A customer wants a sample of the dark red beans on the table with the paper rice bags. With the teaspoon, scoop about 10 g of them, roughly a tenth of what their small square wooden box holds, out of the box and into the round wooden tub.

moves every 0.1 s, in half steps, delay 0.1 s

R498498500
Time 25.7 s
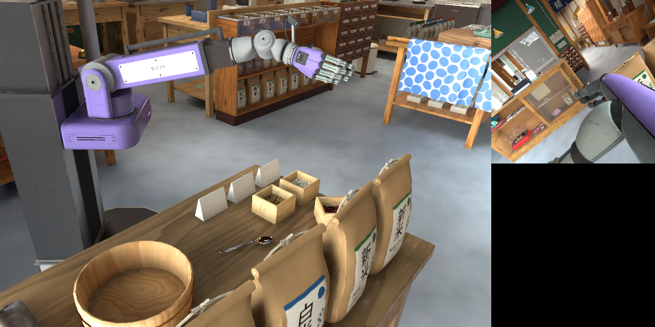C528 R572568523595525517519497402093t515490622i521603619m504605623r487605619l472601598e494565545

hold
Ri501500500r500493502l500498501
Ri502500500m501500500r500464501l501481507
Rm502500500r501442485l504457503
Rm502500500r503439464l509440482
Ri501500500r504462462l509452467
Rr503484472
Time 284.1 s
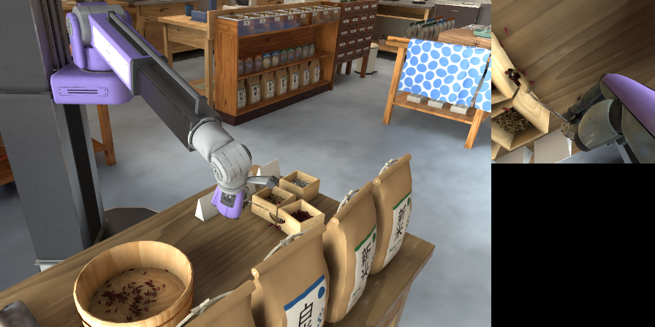C528 R505638454526538589468590471000t516541622i524554621m508552622r492529564l483531557e483588438

R496486492508492496500
hold
hold
hold
hold
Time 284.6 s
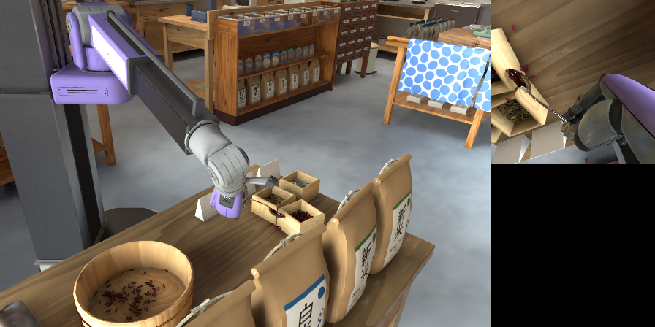C528 R505635452522532592473593474000t516541622i524554621m508552622r492529564l483531557e483587434

hold
R498498500498498494500
R498498500497496488500
R498496502493496482500
R502496506489498479500
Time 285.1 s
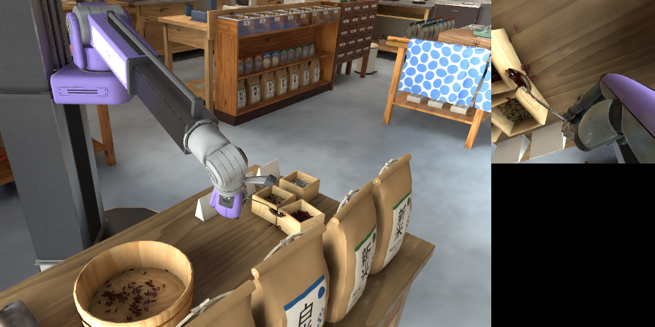C528 R504635452522532592477594473000t516541622i524554621m508552622r492529564l483531557e482587434

R515494517483508487500
R528494529480518497500
R536494534474526507500t501517492m498492496
R538492534473526512500
R536492530471520516500
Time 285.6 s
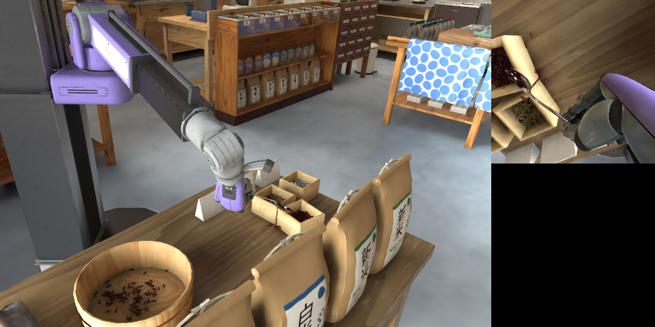C528 R509635456532543585480590462000t516541622i524554621m508552622r492529564l483531557e480583445

R531492526471514520500
R527492521469510526500
R527492519469508528500
R527492517471508528500
R525492517471506526500
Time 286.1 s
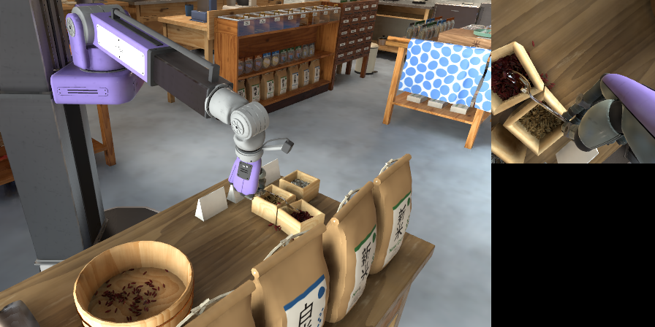C528 R517634461531568567460573444000t516541622i524554621m507553622r492529564l483531557e491575462

R525492517471506528500
R525492517471506528500
R525494517471504528500
R523494517472504530500
R521496517474502531500
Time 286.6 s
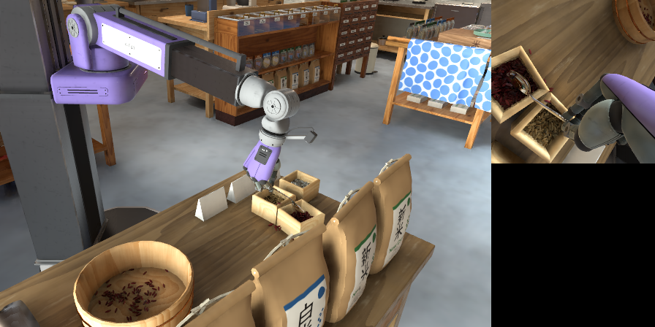C528 R522633464516587547443547433000t516541622i524554621m507553622r492529564l483531557e507573476

R521496515474502531500
R519498515476500531500
R519498515476500531500
R519500515476500531500
R519500515476500531500
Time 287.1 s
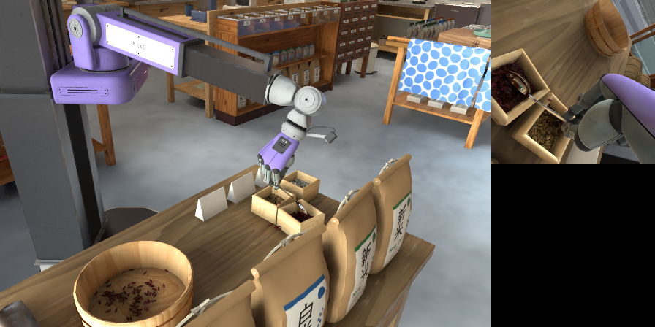C528 R527633467493596527434515427000t515541622i524554621m507553622r492529564l483531557e524576488

R515498513479500527500
R506494508485500521500
R488486495500500504500
R467480484515500487500
R450476473525498477500
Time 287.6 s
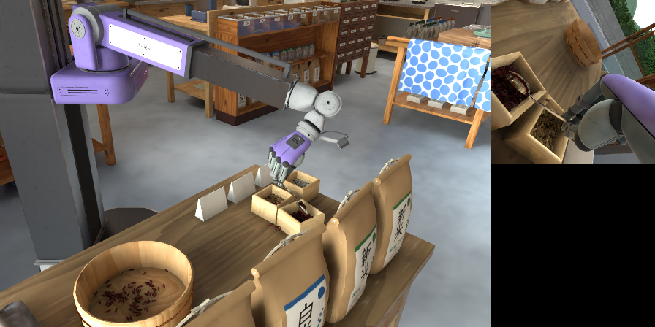C528 R529632468474596514433493426000t515541622i524554621m507553622r492529564l483531557e535581495

R442478471529494476500
R436486465529486478500
R430494464529482480500
R426504464527480481500
R430516470525482483500
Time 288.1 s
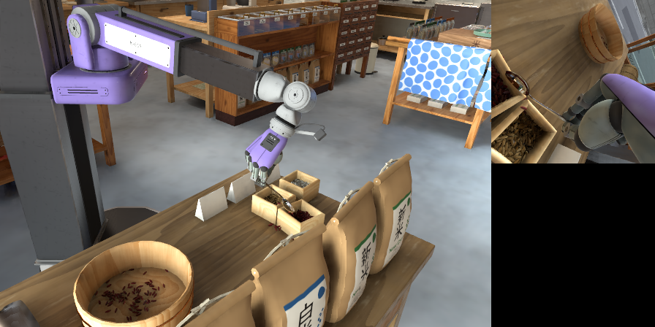C528 R515629461490593535440522423000t515541622i524554621m507553622r492529564l483531557e513572481

R445532481519486487500
R460546492513494489500
R474550499510498493500
R478544501506500494500
R488528501504500496500
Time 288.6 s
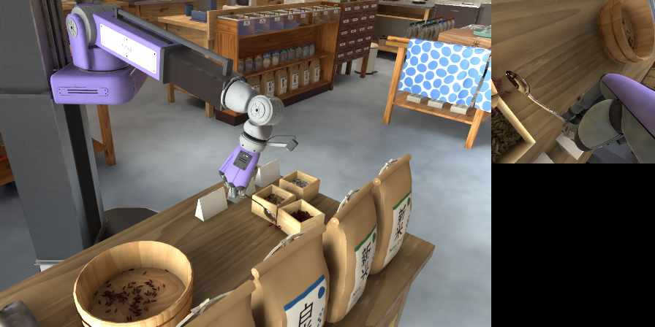C528 R503637458496588548451540423000t515541622i524554621m507553622r492529564l483531557e497576473

hold
R500500500
hold
hold
hold
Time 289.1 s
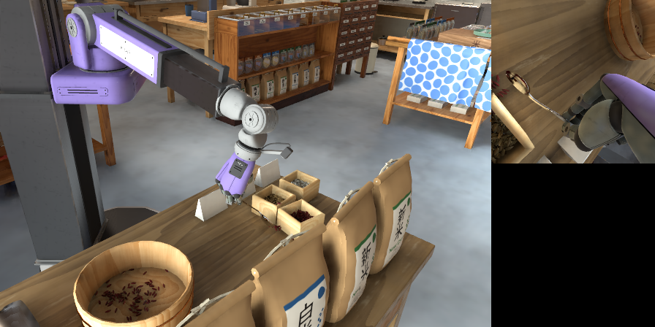C528 R502641458497587550452542423000t515541622i524554621m507553622r492529564l483531557e495579472

hold
R496512502
R494526502502500498500
R496530502
R500522502
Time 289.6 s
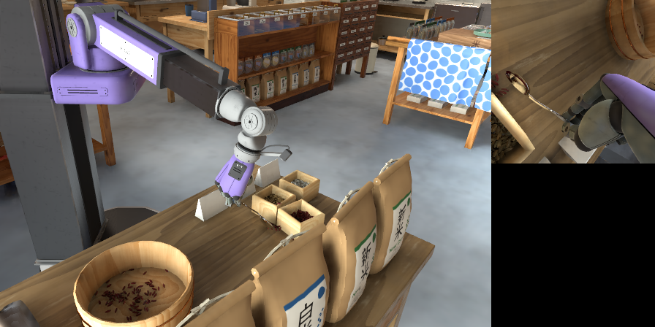C528 R501643458497587550452543423000t515541622i524554621m507553622r492529564l483531557e494582472

R504514504
R506508506
R508502508
R511500509
R513498509
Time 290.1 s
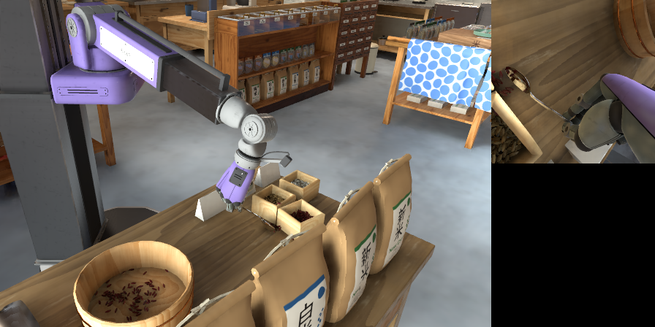C528 R502647459498586550452543424000t515541622i524554621m507553623r492529564l483531557e495585472

R513498509
R513498509
R513500509
R510500507
R506498508
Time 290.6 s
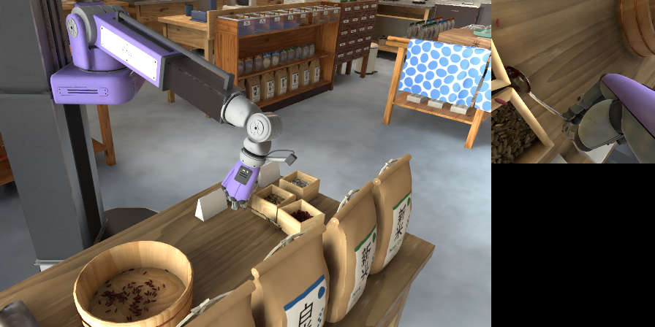C528 R506647461498586550452543424000t515541622i524554621m507553623r492529564l483531557e498585474

R504498506
R504498506
R504500504
R504500504
R502500500506498498500
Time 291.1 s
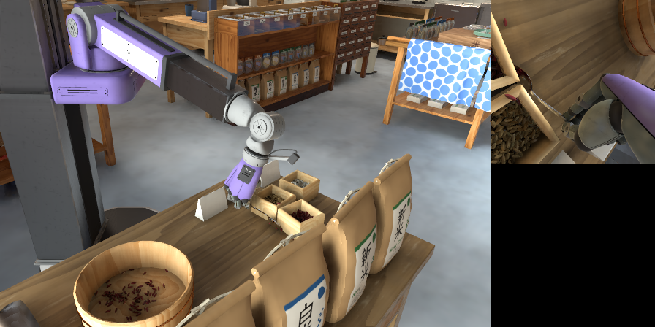C528 R507647462498586550452543424000t515541622i524554621m507553623r492529564l483531557e499585475

R498500496514498491500t501516493m498492496
R491500488521498485500
R487500485527496481500
R485498481531494478500m499494497
R485496481531494478500
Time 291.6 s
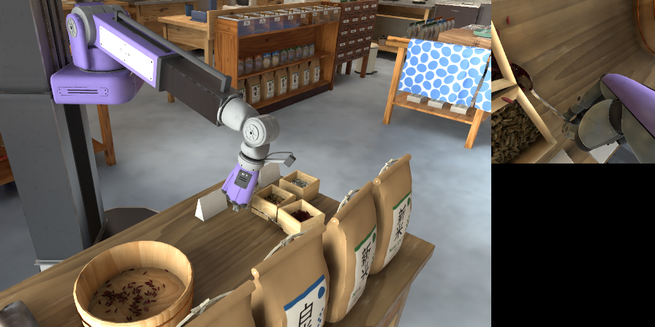C528 R507647461504579561457556429000t515541622i524554621m506552622r492529564l483531557e495585468

R485494483531496480500
R487492483529494480500
R489488483527494481500
R489486481527492481500
R491482480527492481500m500495498
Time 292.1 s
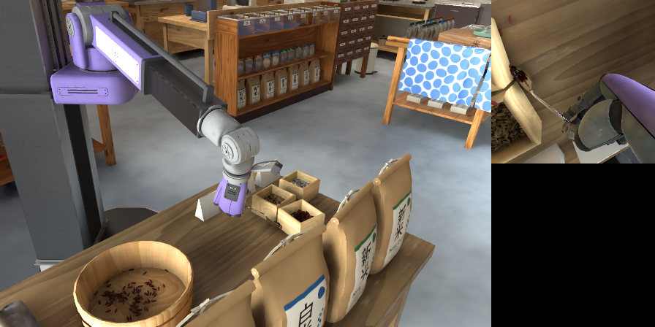C528 R504645458512562577470576443000t515541622i524554621m505552622r492529564l483531557e486586453

R493482482525492483500
R493478484523494485500
R495476486521494487500
R497472488519496489500
R499472490516498491500
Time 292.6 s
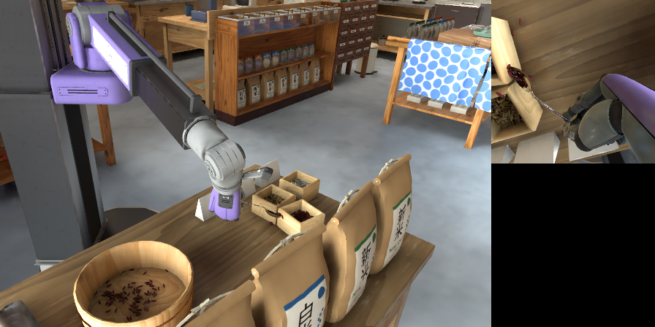C528 R502640454515541590487591460000t515541622i524554621m505553623r492529564l483531557e480588440

R498476492512500495500
R498484496508500498500t500516493
R500490500506500498500
hold
hold
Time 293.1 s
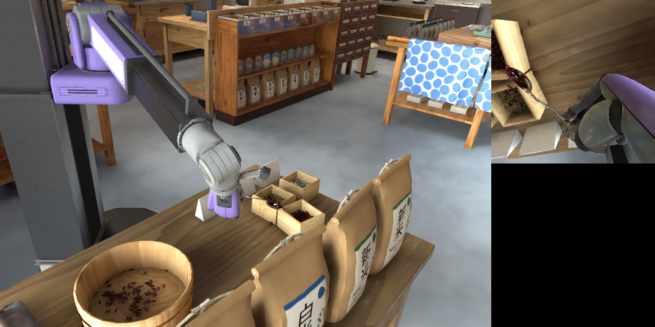C528 R502635452515532593491595469000t515541622i524554621m505553623r492529564l483531557e479587435

hold
hold
hold
R504498506496506500500
R513498511492512502500
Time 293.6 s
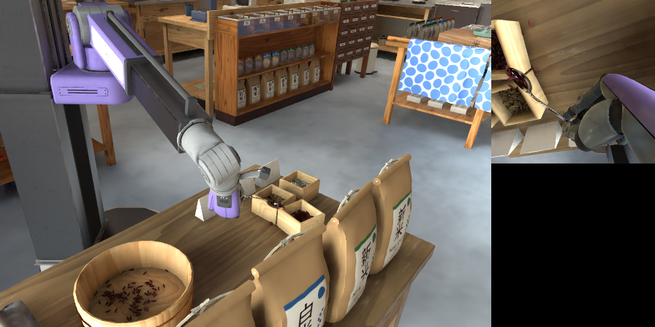C528 R502635452516532594491595470000t515541622i524554621m505553623r492529564l483531557e479587434

R525496519486520505500
R533496524480528507500
R538496530476532507500
R538496530476532509500
R538494528473524514500
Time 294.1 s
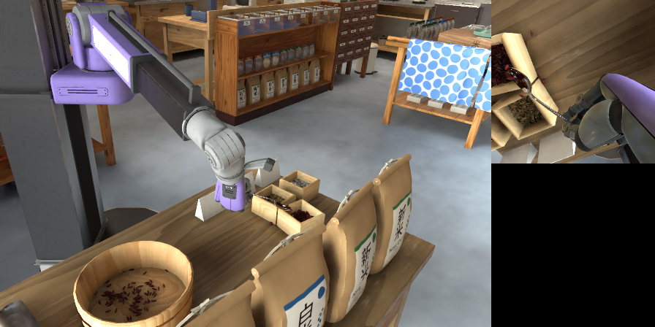C528 R509635456530543585481590461000t515541622i524554621m505553623r492529564l483531557e480583445

R533492524471518520500
R529490522469512524500
R527492519469510526500
R527492517469508528500t500515494i498490497
R525492517471506528500
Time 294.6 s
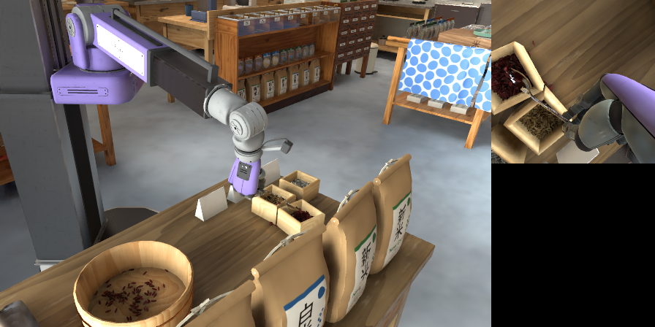C528 R517634461532567567461574445000t515541622i524554621m505553623r492529564l483531557e491576462

R525492519471506528500
R525492519469506528500t501517493i498494498m500494497
R525494517470504530500
R523494517472504530500
R523496517474502531500
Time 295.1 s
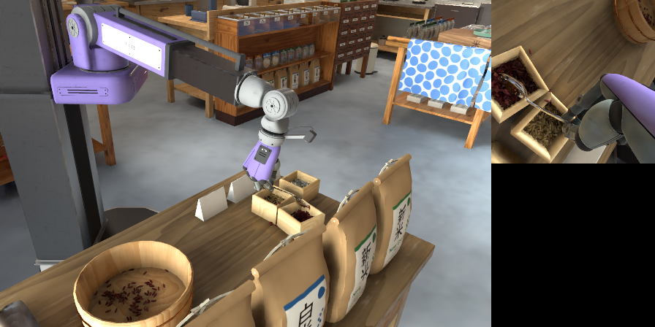C528 R522634464519585548445550433000t514541622i524552620m505553623r492529564l483531557e507573476

R521496515474502531500
R521498515474500533500
R521498515474500533500
R519500515476500533500
R517500515478500531500
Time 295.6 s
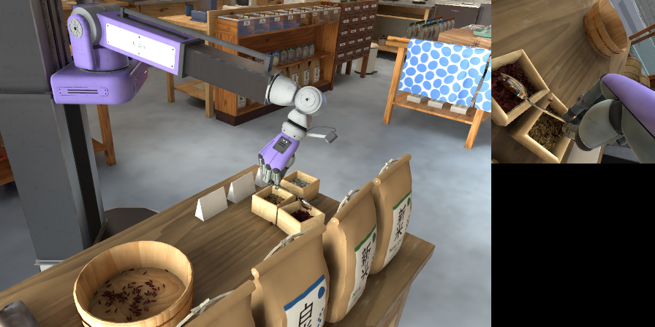C528 R527633467492596525434514426000t514541622i523552620m505554623r492529564l483531557e525576489

R513498511481500525500i498493497m500492496
R504492506487500517500
R484484493502500500500
R465478482517500487500
R446476473527496479500
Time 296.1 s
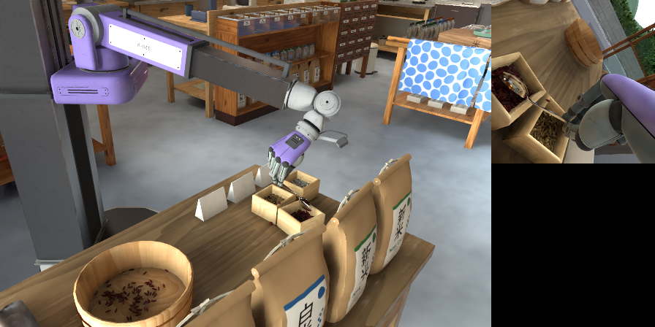C528 R528632468475596514433493426000t514541622i523553620m506554623r492529564l483531557e534581495

R438480471529490476500
R428488472529482478500
R426494472527476482500
R424504472525472485500
R426514474523474485500
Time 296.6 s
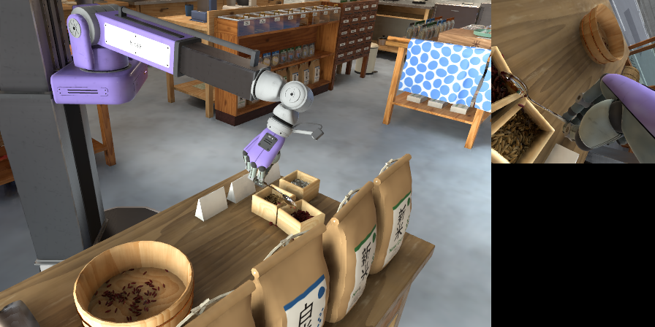C528 R514629462489593534443522421000t514541622i523553620m506554623r492529564l483531557e512571483

R441532483519484487500
R458546492516492491500
R474550499510498493500
R478550501508498494500
R484542501506500496500
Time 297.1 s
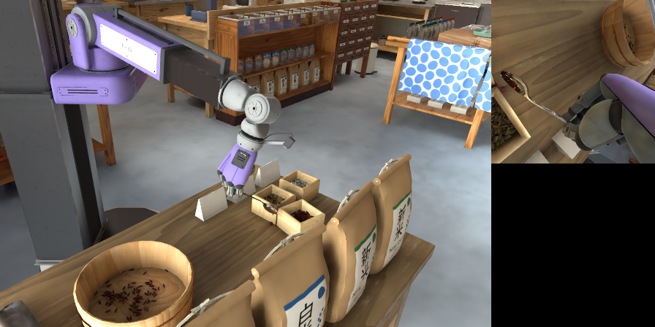C528 R502637459493588547456540419000t514541622i523553621m506553623r492529564l483531557e495576475

R490538503504500498500
R496530502
R500522502
R502514504
R506508508
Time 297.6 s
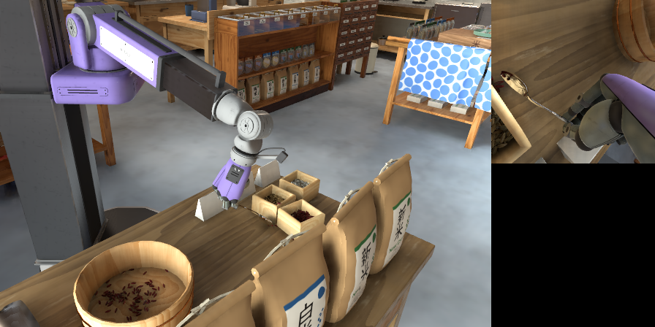C528 R499646459494586550457543421000t514541622i523553621m506553623r492529564l483531557e492584474

R507502510
R509500512
R511498513
R511498513
R509498512
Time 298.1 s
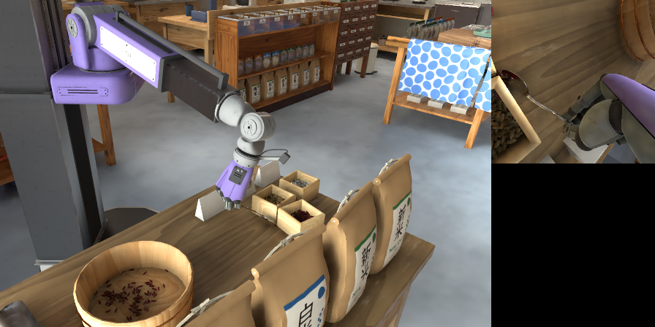C528 R501647462494587550457543420000t514541622i523553621m506553623r492529564l483531557e494585476

R507498510
R506498508t502516493i498491497
R504500506
R504500506
hold
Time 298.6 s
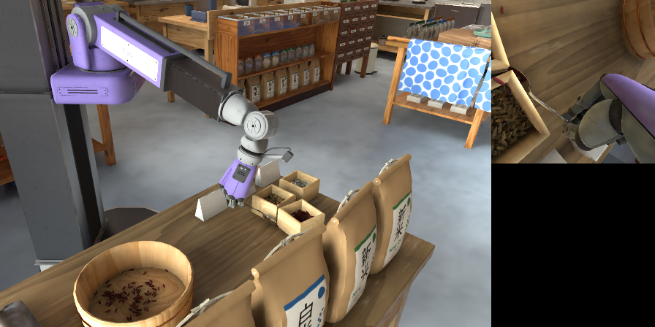C528 R503647464494587550457543420000t514541622i523553621m506553623r492529564l483531557e496585478

R502498504504500498500
R500500500508498496500
R496500492517498489500
R491500484527496482500
R487498481531496480500
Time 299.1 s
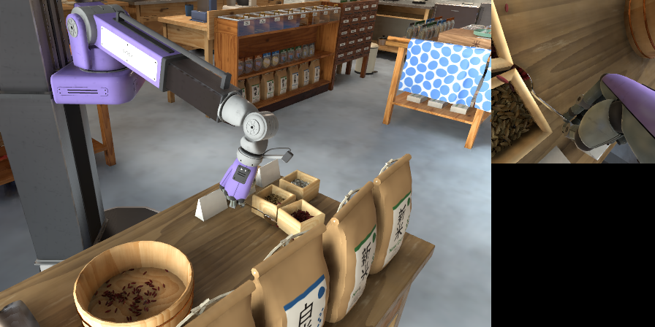C528 R504647464496584554459548423000t515541622i523553621m506553623r492529564l483531557e495585475

R487496483531496480500
R487494483531494482500
R487492481531494482500
R487490479531492482500
R489488479533492480500
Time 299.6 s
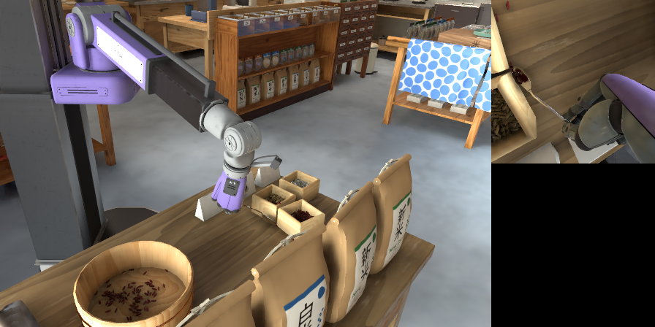C528 R501646460506567574471572437000t515541622i523553621m506552623r492529564l483531557e486586460

R491486476533488482500
R492482472533486486500
R496480470529486488500
R501478474525490489500
R503478480517500489500
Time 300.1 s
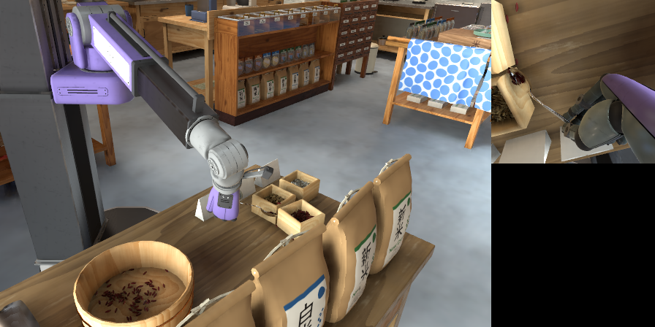C528 R499642455505544590487589457000t515541622i523553621m506552623r492529564l483531557e482589442

R507476486512508493500
R509476489508512496500
R512478491508512496500
R510484493506512496500
R506488496504508496500
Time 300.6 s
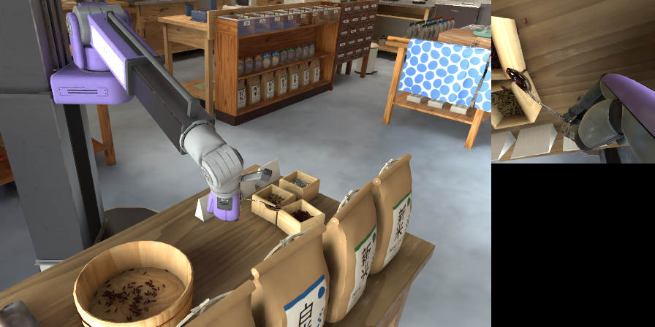C528 R501636451512534593491594467000t515541622i523553621m506552623r492529564l483531557e480587434

hold
R500496500
R500498500500502500500
Rt500517492m500494497
hold
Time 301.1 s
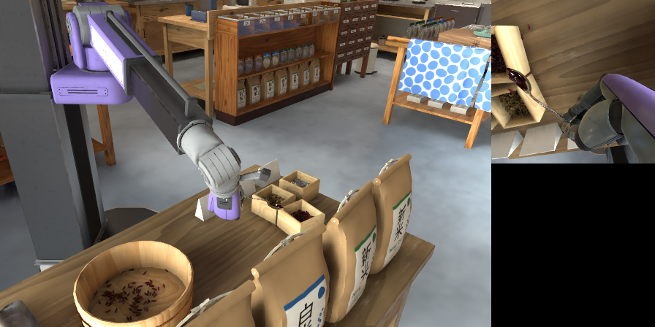C528 R502635450516532593491595469000t515541622i523553621m506552623r492529564l483531557e479587433

hold
hold
hold
R504498508496504502500
R511498513492510502500
